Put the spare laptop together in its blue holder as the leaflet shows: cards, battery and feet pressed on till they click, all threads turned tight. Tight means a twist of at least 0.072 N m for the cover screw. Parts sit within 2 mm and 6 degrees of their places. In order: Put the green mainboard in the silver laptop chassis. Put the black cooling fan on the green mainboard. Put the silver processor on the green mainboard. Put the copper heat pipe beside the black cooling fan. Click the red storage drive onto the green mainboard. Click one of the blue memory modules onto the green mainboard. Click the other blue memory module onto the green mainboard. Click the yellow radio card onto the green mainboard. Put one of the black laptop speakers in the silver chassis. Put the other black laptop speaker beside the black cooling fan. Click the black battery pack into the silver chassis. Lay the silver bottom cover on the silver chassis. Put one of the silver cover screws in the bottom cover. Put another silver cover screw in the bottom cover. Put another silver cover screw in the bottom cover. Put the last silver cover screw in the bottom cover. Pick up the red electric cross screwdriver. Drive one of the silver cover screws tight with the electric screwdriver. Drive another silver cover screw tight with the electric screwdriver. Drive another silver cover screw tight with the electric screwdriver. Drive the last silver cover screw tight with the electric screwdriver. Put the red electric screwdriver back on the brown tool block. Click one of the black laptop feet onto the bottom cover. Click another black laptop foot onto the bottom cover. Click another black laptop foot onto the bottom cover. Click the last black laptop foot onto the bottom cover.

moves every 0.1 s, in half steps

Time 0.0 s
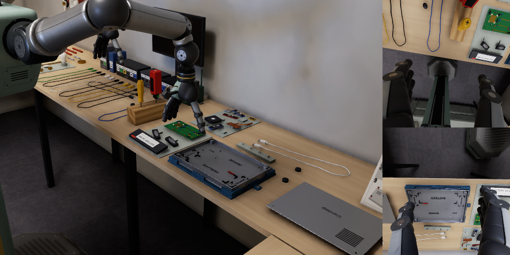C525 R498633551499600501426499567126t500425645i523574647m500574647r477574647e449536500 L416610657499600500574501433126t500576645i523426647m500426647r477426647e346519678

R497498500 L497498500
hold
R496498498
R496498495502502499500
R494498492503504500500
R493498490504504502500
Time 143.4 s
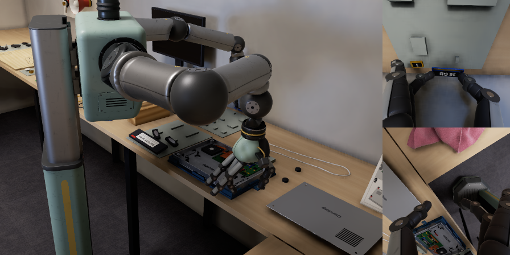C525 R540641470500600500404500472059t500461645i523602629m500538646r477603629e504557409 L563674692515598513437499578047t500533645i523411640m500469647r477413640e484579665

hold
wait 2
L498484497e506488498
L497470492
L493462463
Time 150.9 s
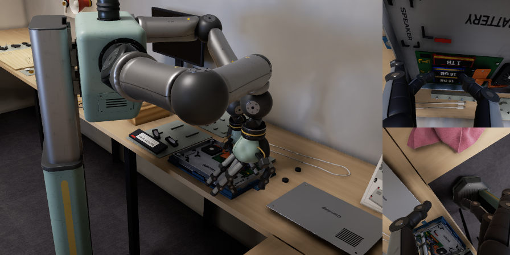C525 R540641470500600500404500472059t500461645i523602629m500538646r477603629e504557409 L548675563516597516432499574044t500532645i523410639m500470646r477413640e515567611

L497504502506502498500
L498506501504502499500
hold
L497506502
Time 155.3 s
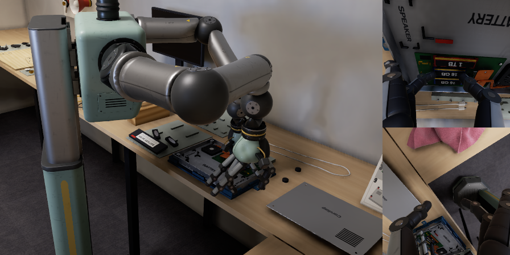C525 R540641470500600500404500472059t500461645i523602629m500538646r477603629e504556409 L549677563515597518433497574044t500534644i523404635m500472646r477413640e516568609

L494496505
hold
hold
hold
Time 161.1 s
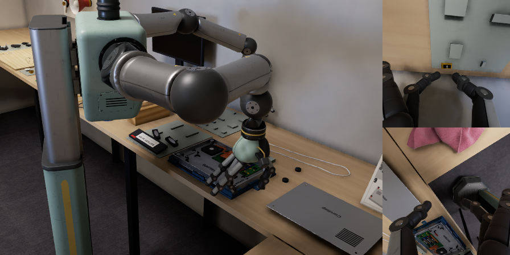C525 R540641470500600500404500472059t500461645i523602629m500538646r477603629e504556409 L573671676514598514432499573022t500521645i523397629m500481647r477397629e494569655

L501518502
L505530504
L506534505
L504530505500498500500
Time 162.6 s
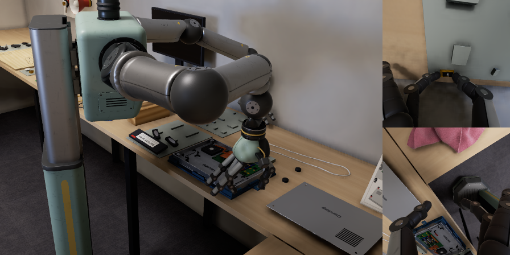C525 R540641470500600500404500472059t500461645i523602629m500538646r477603629e504556409 L575681677514598514431499573022t500521645i523397629m500481647r477397629e498578650

Lt500496500m500505500
Lm500505500
Lt500501500m500506500
Lm500506500
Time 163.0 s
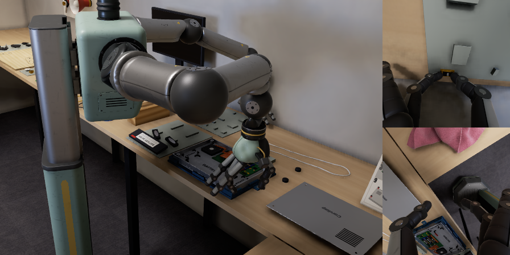C525 R540641470500600500404500472059t500461645i523602629m500538646r477603629e504556409 L575681677514598514431499573015t500519645i523397629m500486647r477397629e498578650

Lt500499500m500502499
Lt500494499i500504503m500506497r500504503
Li500506505r500506505
Li500506505r500506505
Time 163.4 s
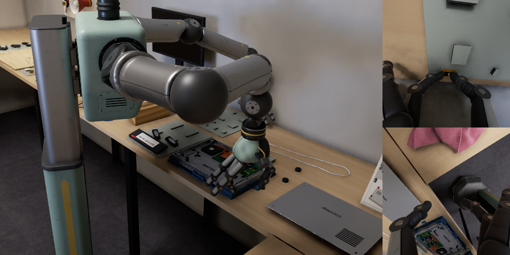C525 R540641470500600500404500472059t500461645i523602629m500538646r477603629e504556409 L575681677514598514431499573012t500517645i523401632m500487646r477401632e498578650

Li500506505r500506505
Li500506505r500506505
Li500507505r500507505
hold
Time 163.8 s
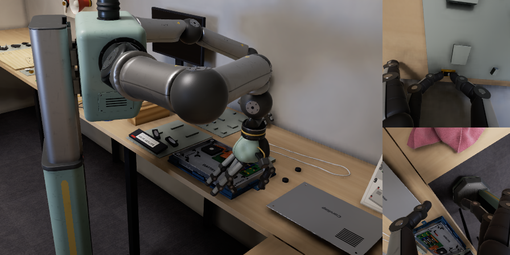C525 R540641470500600500404500472059t500461645i523602629m500538646r477603629e504556409 L575681677514598514431499573012t500517645i523408638m500487646r477408638e498578650

L497500500
L497498500i500503501r500503502
L497494500
L497492500i500503501r500503501
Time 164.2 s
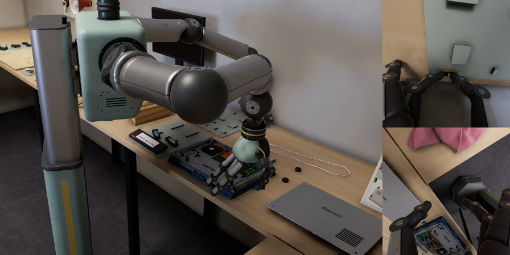C525 R540641470500600500404500472059t500461645i523602629m500538646r477603629e504556409 L575680677514598514431499573012t500517645i523412640m500487646r477412640e498577650

L497488500t500498499i500500501m500504499r500501500
L496484501i500498500r500499499
L496480501i500498499r500497498
L497480500i500498498
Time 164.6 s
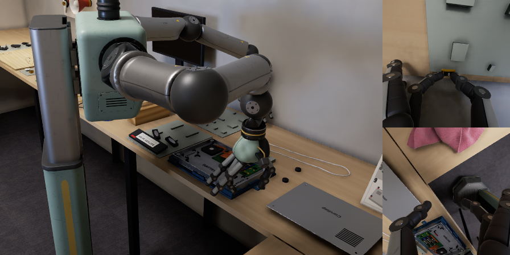C525 R540641470500600500404500472059t500461645i523602629m500538646r477603629e504556409 L575678677514598514431499573012t500517645i523411640m500488646r477412640e498575651

L498480501i500497498r500498499
L497484500i500498499
L496492501
hold
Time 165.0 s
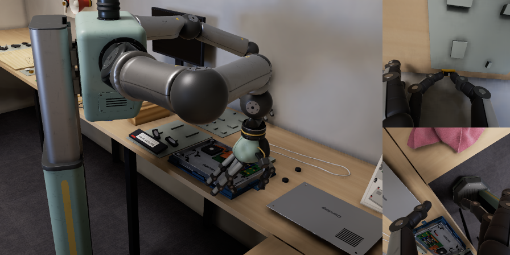C525 R540641470500600500404500472059t500461645i523602629m500538646r477603629e504556409 L575675677514598514431499573012t500517645i523409638m500488646r477410638e497573652

Li500499499
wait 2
L496484498i500501500
L497470492500502500500
L492462466500514500500
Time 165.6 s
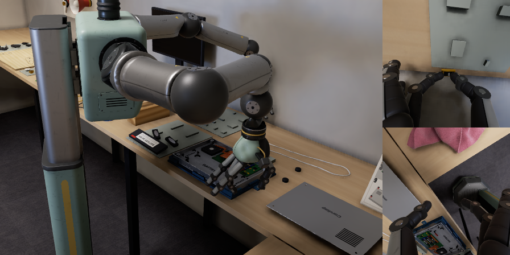C525 R540641470500600500404500472059t500461645i523602629m500538646r477603629e504556409 L575672677514598514432499573012t500517645i523409638m500488646r477410638e497571653

L485464434500526500500
L481470414502532499500
L481480407502534499500
L482490402500536500500
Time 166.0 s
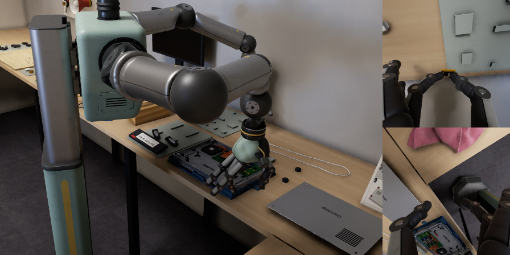C525 R540641470500600500404500472059t500461645i523602629m500538646r477603629e504556409 L572666659518598512450499587012t500517645i523409638m500488646r477410638e491564658

L482498402500536500500
L482500402500536500500
L480498400500538500500e512486486
L481498397500538500500
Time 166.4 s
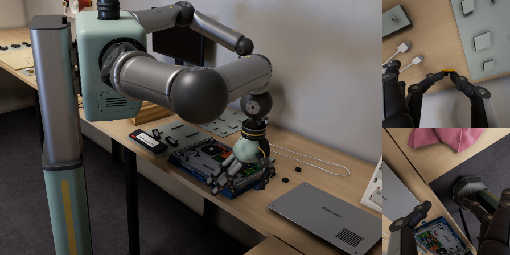C525 R540641470500600500404500472059t500461645i523602629m500538646r477603629e504556409 L568665637520598507476498597012t500517645i523409638m500488646r477410638e492561658

L482498402501536502500
L480500400500536500500
L482500402500536500500
L480498403500536500500e527490465
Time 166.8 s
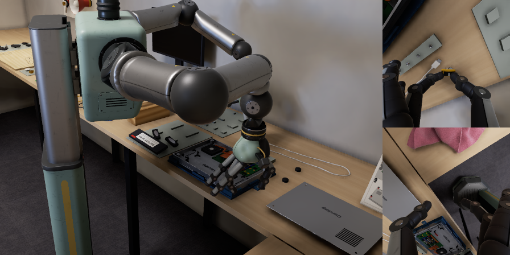C525 R540641470500600500404500472059t500461645i523602629m500538646r477603629e504556409 L564666615521598502503498600012t500517645i523409638m500488646r477410638e496560653

L482498402500536500500
L480498400500538500500
L482500402500536500500
L480498400500536500500
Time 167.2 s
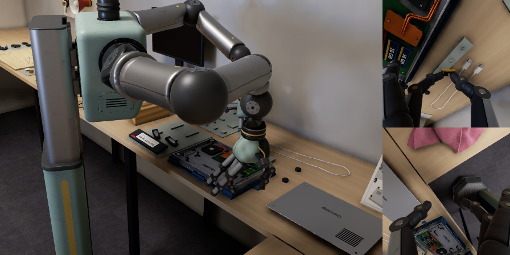C525 R540641470500600500404500472059t500461645i523602629m500538646r477603629e504557409 L561666593521598496531497595012t500517645i523409638m500488646r477410638e502558644

L481498404500536500500
L480500400500538500500e531498442
L480502400500538500500e531498437
L482506402500538500500e530504433
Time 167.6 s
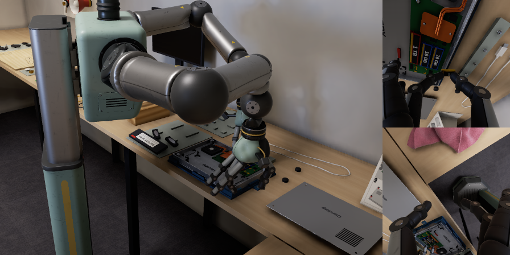C525 R540641470500600500404500472059t500461645i523602629m500538646r477603629e504556409 L557666571519598491556497583012t500517645i523409638m500488646r477410638e508558632

L484512408499534498500
L485512426499528498500
L489510448500520500500
L492506473500510500500
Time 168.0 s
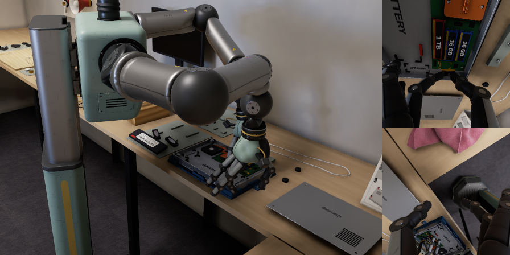C525 R540641469500600500404500472059t500461645i523602629m500538646r477603629e504556409 L554669554516598487573497569012t500517645i523409638m500488646r477410638e513560621

hold
hold
hold
hold
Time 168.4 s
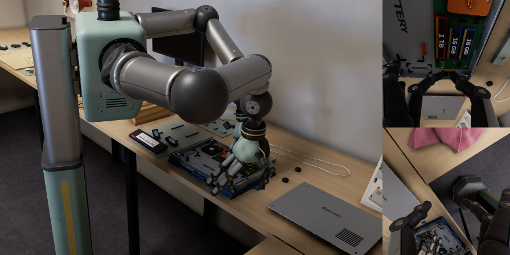C525 R540641470500600500404500472059t500461645i523602629m500538646r477603629e504556409 L554669553516598487573497568012t500517645i523409638m500488646r477410638e513560620

hold
hold
hold
L498498504
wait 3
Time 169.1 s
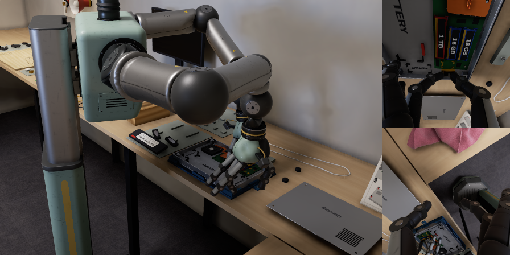C525 R540641470500600500404500472059t500461645i523602629m500538646r477603629e504556409 L554669554516598487573497568012t500517645i523409638m500488646r477410638e513560621

L497510502500502500500
L498522504
L497522502
L497516500500500497500
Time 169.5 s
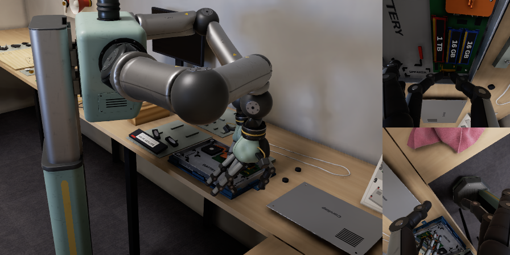C525 R540641470500600500404500472059t500461645i523602629m500538646r477603629e504556409 L554673554516598487574497567012t500517645i523409638m500488646r477410638e513563621

L496512501
L497510502
hold
L498502501
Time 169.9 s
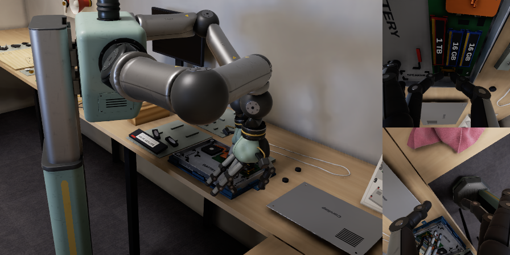C525 R540641470500600500404500472059t500461645i523602629m500538646r477603629e504556409 L554675554517598487574496567012t500517645i523409638m500488646r477410638e513565620

hold
hold
hold
L497500500498500501500
L496502498
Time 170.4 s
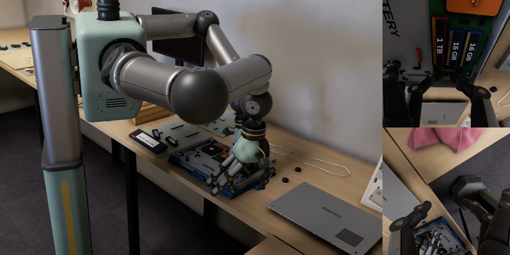C525 R540641470500600500404500472059t500461645i523602629m500538646r477603629e504556409 L554676554517598487574496567012t500517645i523409638m500488646r477410638e513565620

L497504500
L498504501
L498502501
hold
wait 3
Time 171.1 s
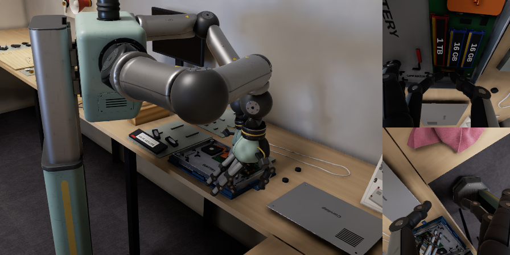C525 R540641470500600500404500472059t500461645i523602629m500538646r477603629e504556409 L554676554517598487574496567012t500517645i523409638m500488646r477410638e513566620

L498504501
L498508501
L497512502
L497518502
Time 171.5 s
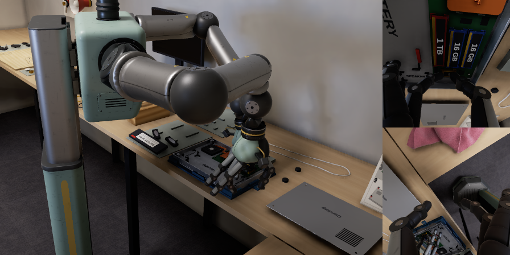C525 R540641470500600500404500472059t500461645i523602629m500538646r477603629e504556409 L554677553517598487574496567012t500518644i523409638m500488646r477410638e513566620

L497522502
L497524502
L497526502t500497500i500501501m500505499
L497528502t500496500i500502502r500502501
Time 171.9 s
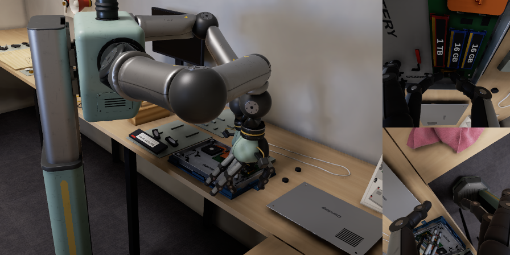C525 R540641470500600500404500472059t500461645i523602629m500538646r477603629e504556409 L554677553518597487574496567012t500517644i523410638m500487645r477410638e513567620

Li500503502m500505499
Lr500503502
Li500502501
L497526502
L497520502e503506488
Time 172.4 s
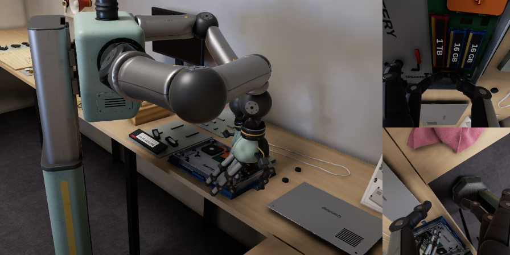C525 R540641470500600500404500472059t500461645i523602629m500538646r477603629e504556409 L554677553518597487574495567012t500517644i523412640m500487645r477413640e513567620

L497512502e501498494
L496502501e500500500
L496496501
L497496502i500501501
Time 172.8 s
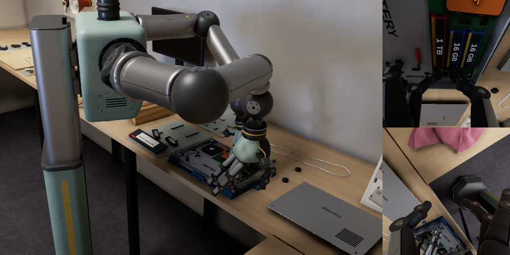C525 R541641470500600500404500472059t500461645i523602629m500538646r477603629e504556409 L554677553517598487574496567012t500517645i523413640m500487646r477413641e514565619

Lt500497499
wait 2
Lt500498499m500505498
Lt500499500i500496497m500502499r500496497
Lt500502500i500489492m500498500r500489493
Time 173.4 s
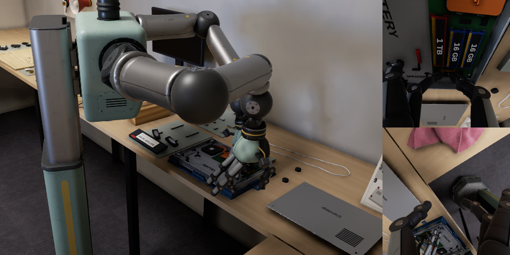C525 R540641470500600500404500472059t500461645i523602629m500538646r477603629e504556409 L554677554517598487574496567012t500517645i523413641m500487646r477412640e513565620

Lt500503500i500487491m500495500r500487491
Lt500504500i500488491m500494500r500488491
Lt500503500i500493494m500496500
L497498500i500497497
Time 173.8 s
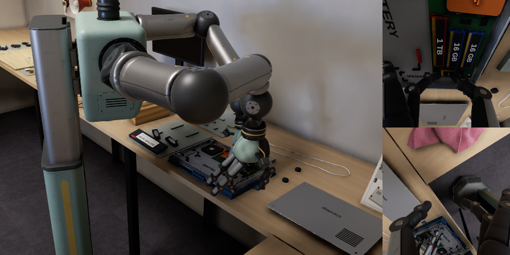C525 R540641470500600500404500472059t500461645i523602629m500538646r477603629e504556409 L554676554517598487574496567020t500520645i523400631m500482646r477399631e513565620

L497492500i500497497
L498486501
L498480501
L497476502
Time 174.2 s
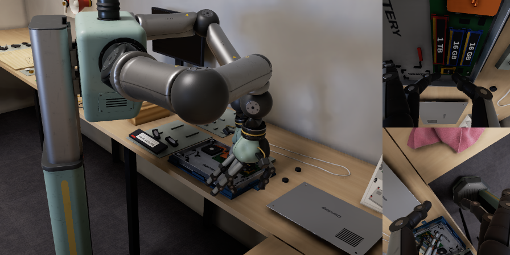C525 R540641470500600500404500472059t500461645i523602629m500538646r477603629e504556409 L554674553517598487574497567021t500520645i523400632m500482646r477398629e513564620

L497470502
L497468502i500496496
L497478500
hold
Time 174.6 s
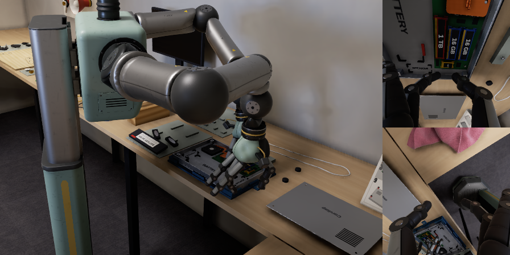C525 R540641470500600500404500472059t500461645i523602629m500538646r477603629e504556409 L554668554517598487574496567021t500520645i523400632m500482646r477398629e513560621

hold
hold
hold
L482494516500510503500t500504500m500496500
L463490530501524504500t500507500m500492500
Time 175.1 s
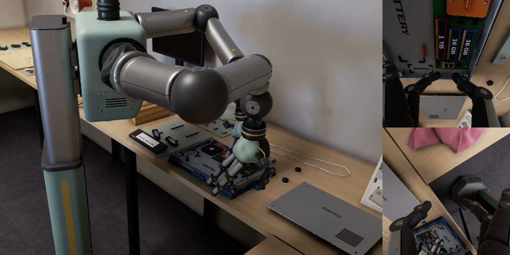C525 R540641469500600500404500472059t500461645i523602629m500538646r477603629e504556409 L552668555515598486576497565022t500521645i523400632m500481646r477398629e512559623

L443486547502538509500t500510500m500489500
L426484558503546510500t500512500m500488500e474464552
L419488563504550509500t500511500m500490500
L418494564507552510500
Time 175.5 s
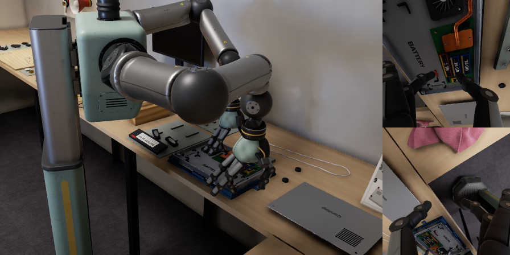C525 R540641470500600500404500472059t500461645i523602629m500538646r477603629e504556409 L538665566505599485593501537045t500532645i523400632m500469646r477398629e507553633

L419498563508552511500
L419500563508552511500
L418500564510552510500e482472519
L418500564510552510500e484474515
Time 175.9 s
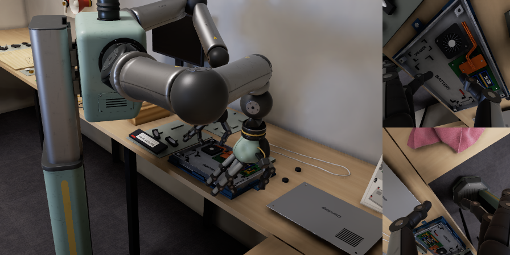C525 R540641470500600500404500472059t500461645i523602629m500538646r477603629e504556409 L520665580492599492600508499052t500536645i523400632m500466646r477398629e502547640

L419500563510550510500e482490526
L418500564508552511500e479504533
L418500561507550510500e479512536
L418500561509550508500e483520530
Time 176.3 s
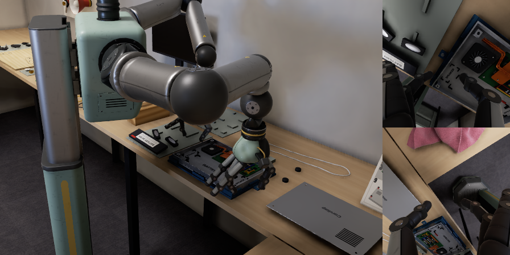C525 R540641470500600500404500472059t500461645i523602629m500538646r477603629e504556409 L502665594484599502591516461053t500536645i523400632m500466646r477398629e497547647

L418504561510552507500e484530532
L421506559511550504500e486526525
L434506549510540503500
L452504536508528501500
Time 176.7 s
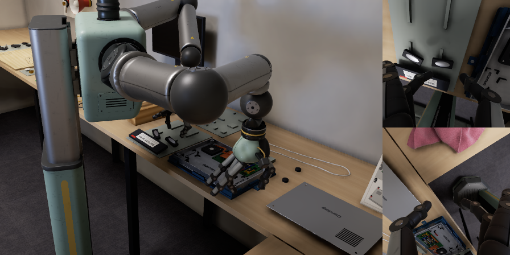C525 R540641470500600500404500472059t500461645i523602629m500538646r477603629e504557409 L487666605483598514573522435053t500536645i523400632m500466646r477398629e493551653

L476502518506514501500
L490500507
hold
L498500501500500500500
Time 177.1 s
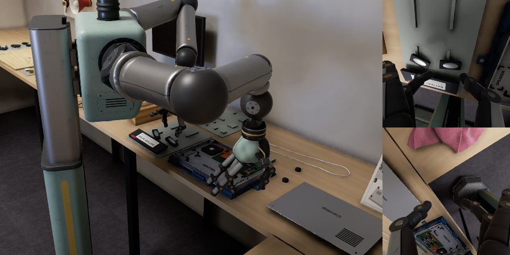C525 R540641470500600500404500472059t500461645i523602629m500538646r477603629e504556409 L483667609484597519566524429053t500536645i523400632m500466646r477398629e494551653

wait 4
L497500500
hold
hold
hold
L498508501
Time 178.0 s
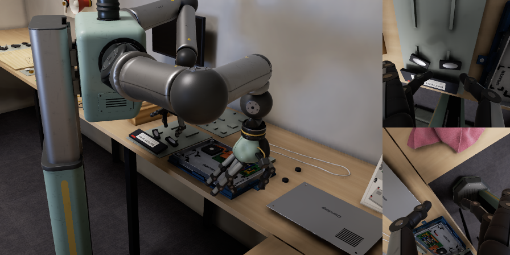C525 R540641470500600500404500472059t500461645i523602629m500538646r477603629e504556409 L483667609484597519566524429053t500536645i523400632m500466646r477398629e494552653

L501520502498500501500
L501530502
L501534504497500500500e498536511
L500530503e493544520
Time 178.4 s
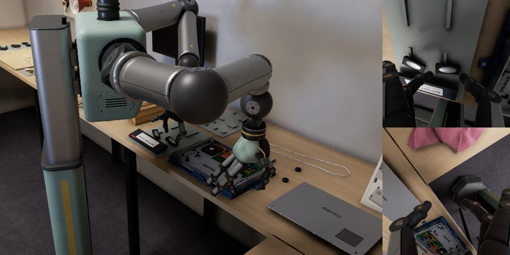C525 R540641470500600500404500472059t500461645i523602629m500538646r477603629e504556409 L484674609484597517566524429053t500536645i523400632m500466646r477398629e494557654

L498522504e494536515
L497514502
L497510502
L496506501
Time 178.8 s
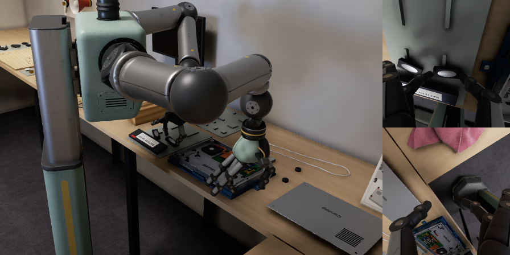C525 R540641470500600500404500472059t500461645i523602629m500538646r477603629e504556409 L483677609484597517566524429053t500536645i523400632m500466646r477398629e494563655

L496504501
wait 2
L498500501
hold
L498500501498500501500
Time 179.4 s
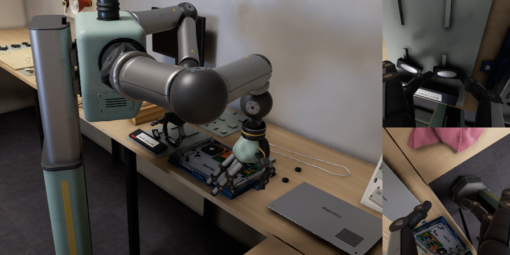C525 R540641470500600500404500472059t500461645i523602629m500538646r477603629e504556409 L483677609484597517566523429053t500536645i523400632m500466646r477398629e494563655

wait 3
Li500497497m500503500
Lm500505500
hold
Lt500499500i500497497m500501500
Lt500495499i500498498m500505499r500501501
Lt500494499i500502501m500508498r500505504
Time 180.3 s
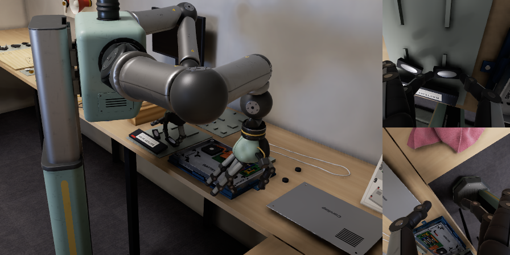C525 R540641470500600500404500472059t500461645i523602629m500538646r477603629e504556409 L483677609483597516566523429050t500536645i523401632m500468646r477398629e493563656

Lt500494499i500504503r500507506
Lt500494500i500504503m500507499r500507506
Lt500496500i500502502r500506505
Lr500505504
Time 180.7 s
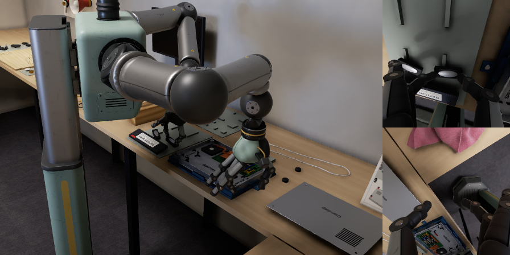C525 R540641470500600500404500472059t500461645i523602629m500538646r477603629e504556409 L483677609483597516566523429040t500531644i523409639m500473646r477405636e493563656

Li500499500
L497498502
Lr500501501
L498496501
